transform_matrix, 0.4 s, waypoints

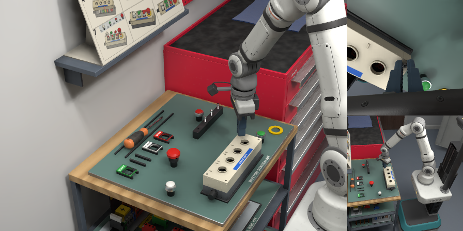R 421 -193 889, 0 0 -100, 61 -79 0, 7. Base. Camera -116 1024 1799, 45 -71 -54, -85 -52 -3
matrix: 0.791 0.612 0.002 0.421 0.612 -0.791 -0.004 -0.193 -0.001 0.005 -1.000 0.889; gripper: 0.007
base: 0.000 0.000 0.000

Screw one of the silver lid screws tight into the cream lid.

matrix: 0.981 -0.194 0.002 0.421 -0.194 -0.981 -0.004 -0.192 0.003 0.004 -1.000 0.890; gripper: 0.000
base: 0.000 0.000 0.001
